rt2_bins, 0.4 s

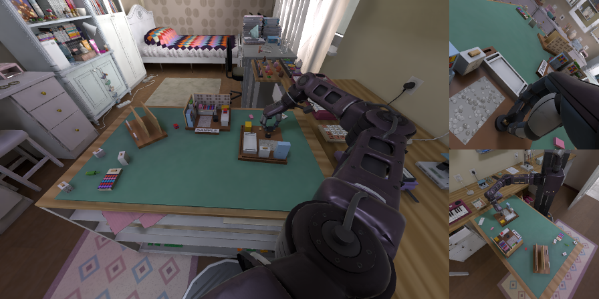R 395 -510 73, 4 0 -100, 62 79 2, 20, tips 12 15 105, 20 49 105, 5 47 106, -8 36 48, -18 35 44. Base. Head -38 46. Camera 110 -56 464, 55 -42 -72, -62 -79 -1

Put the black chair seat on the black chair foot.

0 129 127 121 129 128 131 237 128 128 128 128 128 128 128 128 128 128 128 128 128 128 128 128 128 128 128 128
